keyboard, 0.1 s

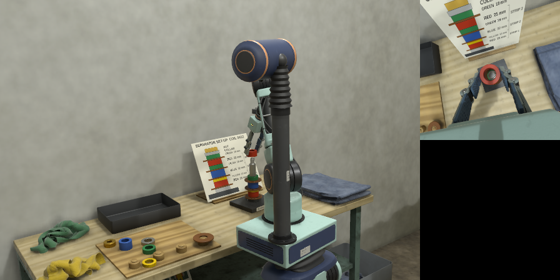R 178 528 2112, -23 90 36, 84 -1 55, 51. Base. Camera 1674, -1 22 98, 100 5 0

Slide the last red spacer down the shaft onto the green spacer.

> d1 f6 x8
